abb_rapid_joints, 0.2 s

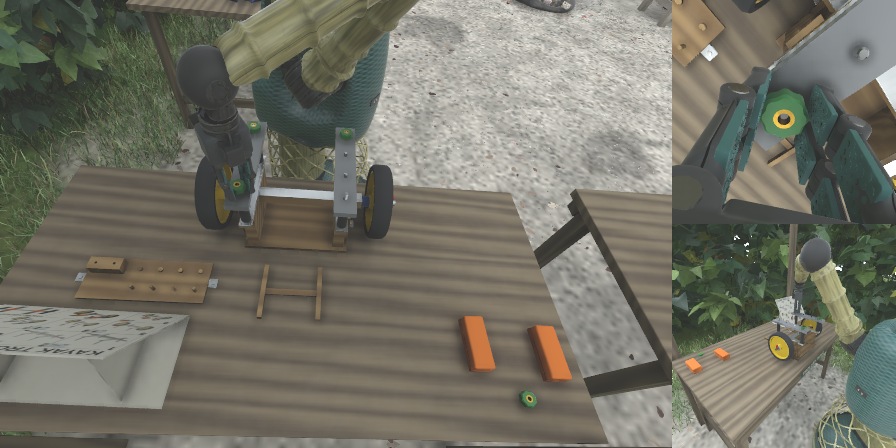R joints 142 -1 -95 119 40 -71 -90, 237 -691 263, 0 0 -100, 37 93 0, 30. Torso joints 441. Base. Camera 629 -961 768, -28 51 -82, 82 57 8
MoveAbsJ [142.3,-0.8,-95.2,118.7,40.3,-71.2,-90.2], vmax, fine, tool0;
g_MoveTo 30.2;
Set_torso [441.2];
Set_base [0.0,0.0,0.0];

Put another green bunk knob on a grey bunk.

MoveAbsJ [135.4,0.2,-99.8,118.8,45.7,-76.0,-69.4], vmax, fine, tool0;
g_MoveTo 18.4;
Set_torso [440.3];
Set_base [0.1,0.0,0.0];
